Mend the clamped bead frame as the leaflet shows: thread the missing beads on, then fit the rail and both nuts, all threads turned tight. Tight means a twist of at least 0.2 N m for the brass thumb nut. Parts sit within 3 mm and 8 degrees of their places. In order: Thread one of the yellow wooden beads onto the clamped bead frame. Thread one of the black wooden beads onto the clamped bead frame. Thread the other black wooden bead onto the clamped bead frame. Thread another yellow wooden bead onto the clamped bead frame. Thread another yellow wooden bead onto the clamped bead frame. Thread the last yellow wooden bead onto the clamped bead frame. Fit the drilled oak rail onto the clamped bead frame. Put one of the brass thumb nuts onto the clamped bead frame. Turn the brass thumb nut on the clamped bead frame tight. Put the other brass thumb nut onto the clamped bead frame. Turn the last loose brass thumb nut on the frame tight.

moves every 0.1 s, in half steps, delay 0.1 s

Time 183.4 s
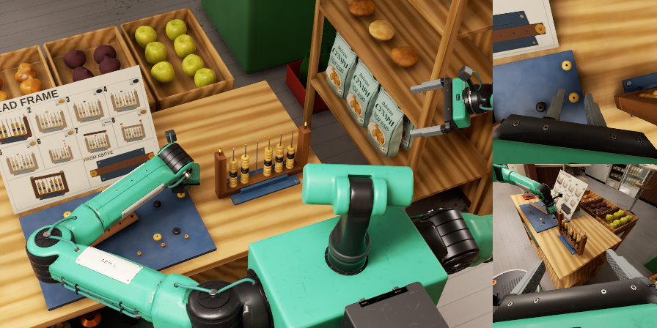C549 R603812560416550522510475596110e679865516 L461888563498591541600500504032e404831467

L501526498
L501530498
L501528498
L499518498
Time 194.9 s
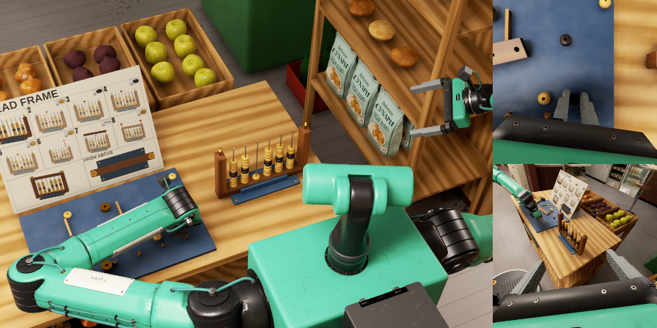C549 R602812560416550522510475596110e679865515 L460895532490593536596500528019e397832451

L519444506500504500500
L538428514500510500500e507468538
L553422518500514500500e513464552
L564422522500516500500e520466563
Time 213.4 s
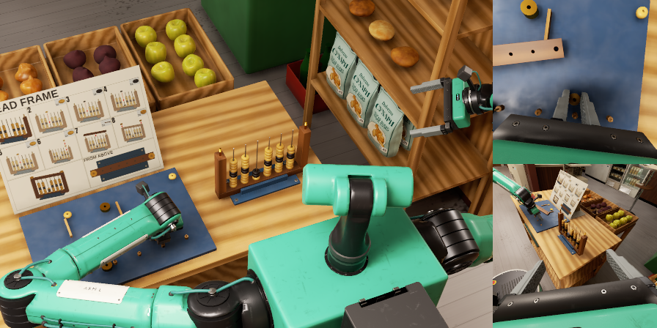C549 R602812560416550522510475596110e679865516 L447896527485593535592500538020e394830440

L502466501
L519446506500506500500
L540432512500510500500
L557428520500514500500
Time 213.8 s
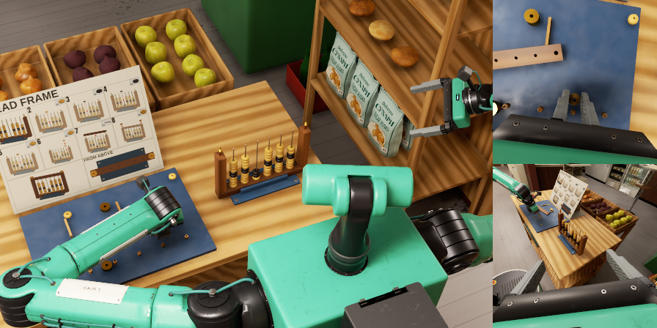C549 R602812560416550522510475596110e679865516 L450887528486593535593500536020e394827443

L568430525500518500500e517474568
L571432526500520500500e518468570
L571432526500520500500
L573432527500520500500
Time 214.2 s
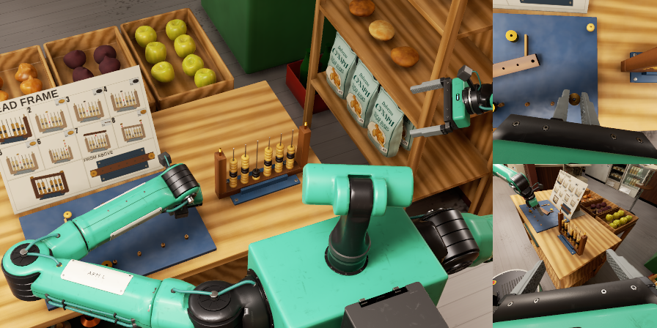C549 R602812560416550522510475596110e679865516 L465872534491593537597500523020e398821458

L573432527500518500500
L571432526501518498500
L573434529501520498500
L574438533500522500500
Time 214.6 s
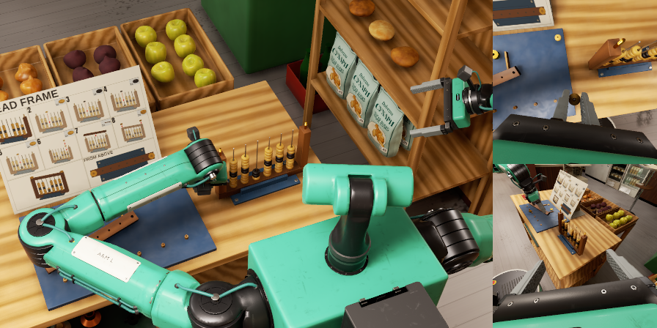C549 R602812560416550522510475596110e679865516 L481857540497593538600500508020e406815474

L574440539500522500500e548464569
L571446547500522500500
L569456555500524500500
L562476565501524498500
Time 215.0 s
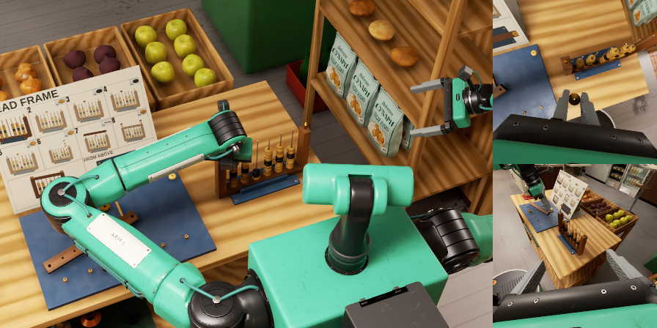C549 R603812560416550522510475596110e679865516 L498845550503593537600500491020e417808489

L554494577502524499500
L542512582502522499500
L533522577502518501500
L518526550502512501500
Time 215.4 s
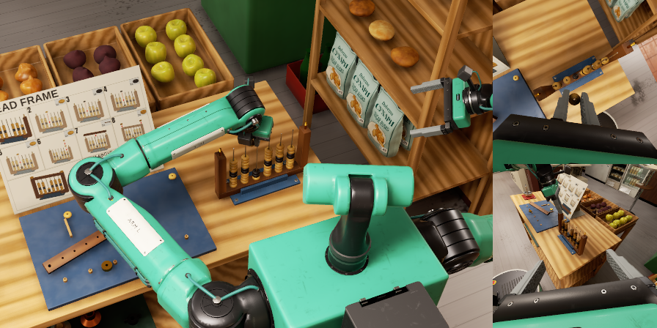C549 R603812560416550522510475596110e679865516 L509845568510593536597500474020e428810499

L508526521502506499500
L498516506
hold
hold
